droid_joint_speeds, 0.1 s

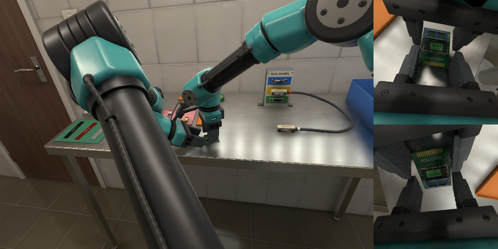R joints -34 61 81 -22 51 -46, 647 128 31, 0 0 -100, 100 9 0, 50. L joints 8 48 89 51 57 52, 642 173 24, 8 -86 -50, -100 -9 -1, 49. Camera 29 258 473, 84 -7 -53, -14 -99 -10

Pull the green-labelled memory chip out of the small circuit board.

[-0.01, 0.05, -0.01, -0.01, -0.04, 0.02, 0.54, 0.00, 0.00, 0.00, 0.00, 0.00, 0.00, 0.58]
